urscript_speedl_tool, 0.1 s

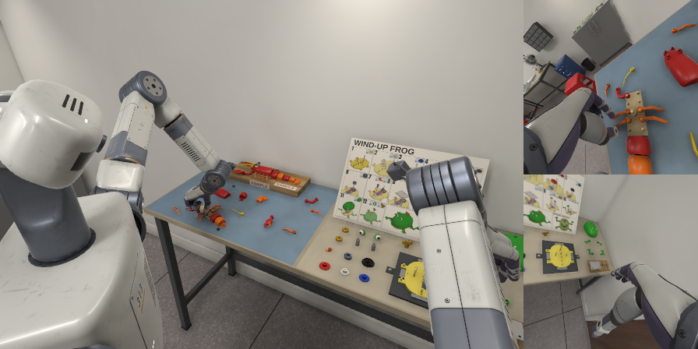R 314 396 364, 0 100 0, 96 0 29, 96, tips 15 -12 123, 21 106 124, 4 106 125, -13 107 122, -28 104 102. L -247 645 922, -3 100 3, 89 4 -45, 6, tips 15 -32 125, 16 -62 126, 7 -44 74, -10 -40 66, -22 -39 59. Base. Camera 685, -2 48 88, 100 3 0

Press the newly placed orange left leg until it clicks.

speedl(in_tool([0.000, 0.000, 0.000, 0.00, 0.00, 0.00]), a=5) # right
rq_move(0) # right
set_thumb([0.000, 0.000, 0.000]) # right
set_index([0.000, 0.000, 0.000]) # right
set_middle([0.000, 0.000, 0.000]) # right
set_ring([0.000, 0.000, 0.000]) # right
set_little([0.000, 0.000, 0.000]) # right
speedl(in_tool([0.016, 0.016, -0.003, -0.43, 0.16, 1.08]), a=5) # left
rq_move(239) # left
set_thumb([0.000, 0.000, 0.000]) # left
set_index([0.000, 0.000, 0.000]) # left
set_middle([0.000, 0.000, 0.000]) # left
set_ring([0.000, 0.000, 0.000]) # left
set_little([0.000, 0.000, 0.000]) # left
set_base([0.000, 0.000, 0.00])
